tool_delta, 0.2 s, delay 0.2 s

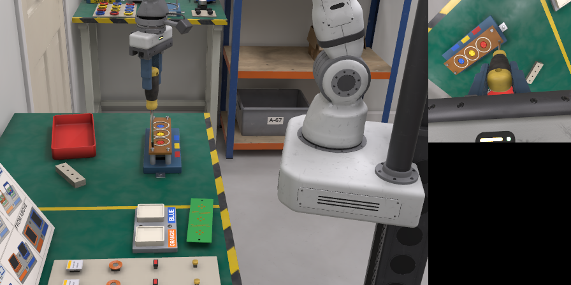R -127 455 1204, -1 100 0, -43 0 -90, 31. Base. Camera 691, 2 45 89, 100 -4 0

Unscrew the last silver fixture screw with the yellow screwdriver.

R500498500500500608469 B500500500
